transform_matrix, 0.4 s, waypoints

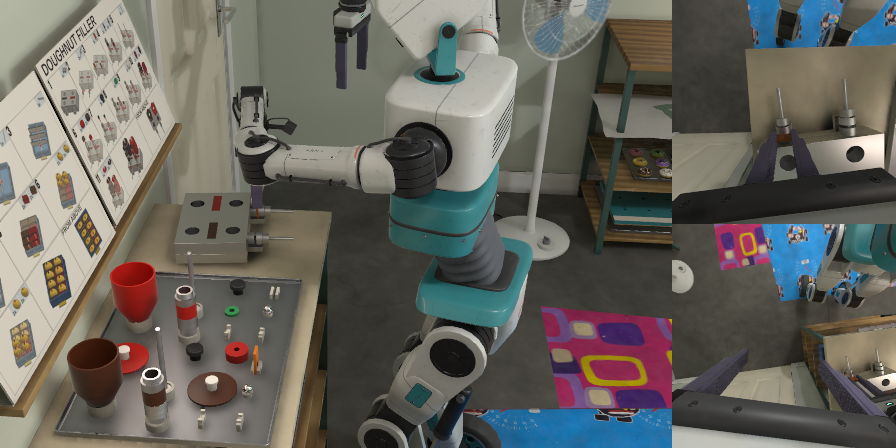R 381 -336 298, 0 0 -100, 0 100 0, 128. L 505 -35 69, 0 0 -100, -41 91 0, 25. Base. Camera -351 1618 1128, 31 -79 -52, -93 -37 1
right matrix: -1.000 0.000 0.001 0.381 0.000 1.000 0.000 -0.336 -0.001 0.000 -1.000 0.298; gripper: 0.128
left matrix: -0.914 -0.406 0.000 0.505 -0.406 0.914 -0.003 -0.035 0.001 -0.003 -1.000 0.069; gripper: 0.025
base: 0.000 0.000 0.000

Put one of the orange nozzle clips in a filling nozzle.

right matrix: -1.000 0.000 0.000 0.382 0.000 1.000 0.000 -0.336 0.000 0.000 -1.000 0.297
left matrix: -0.914 -0.406 0.000 0.505 -0.406 0.914 -0.004 -0.035 0.002 -0.004 -1.000 0.069; gripper: 0.042
